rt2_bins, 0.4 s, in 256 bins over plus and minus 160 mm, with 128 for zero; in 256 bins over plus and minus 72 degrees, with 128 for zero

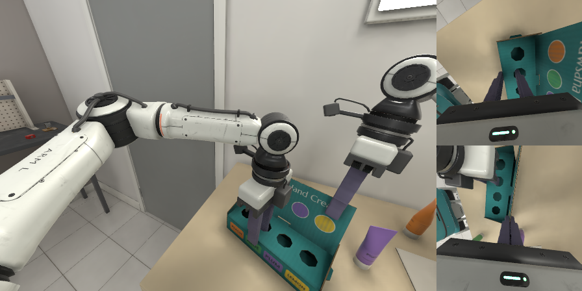R 476 -80 1002, -13 14 -98, 92 -36 -17, 1. L 425 60 914, 0 1 -100, 93 -36 -1, 33. Base. Camera 153 39 1272, 81 38 -44, 43 -90 0

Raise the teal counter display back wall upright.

0 117 132 129 124 118 129 255 128 128 128 128 128 128 208 128 128 128
